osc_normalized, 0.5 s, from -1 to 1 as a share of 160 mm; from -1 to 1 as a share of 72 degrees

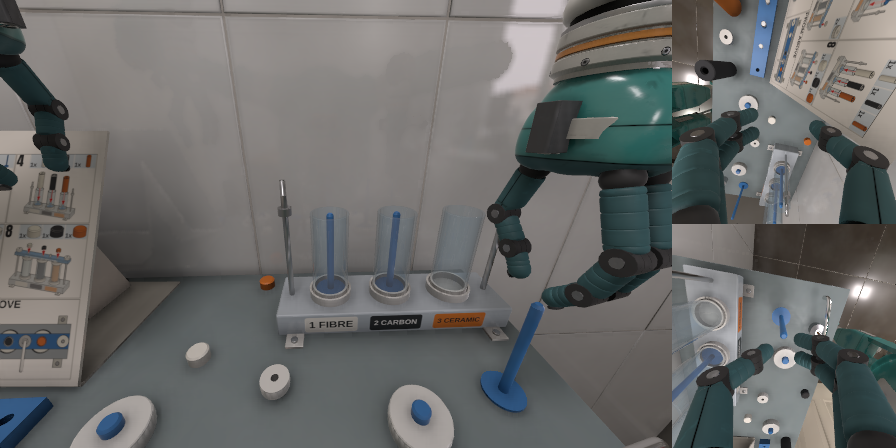R 364 -190 956, -5 -1 -100, -98 -21 5, 22, tips 0 -20 145, 12 19 147, -12 19 146. L 434 269 1042, 0 0 -100, 98 19 0, 56, tips 0 37 145, 12 -36 147, -12 -35 146. Base. Camera 201 -5 1076, 92 -4 -39, -5 -100 0

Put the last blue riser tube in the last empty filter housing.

[0.006, -0.006, -0.073, 0.002, 0.002, 0.000, 0.65, 0.000, 0.000, 0.000, 0.000, 0.000, 0.000, 0.000, 0.000, 0.000, 0.000, 0.000, 0.000, 0.000, 0.000, 0.000, 0.11, 0.000, 0.000, 0.000, 0.000, 0.000, 0.000, 0.000, 0.000, 0.000, 0.000, 0.000, 0.000]
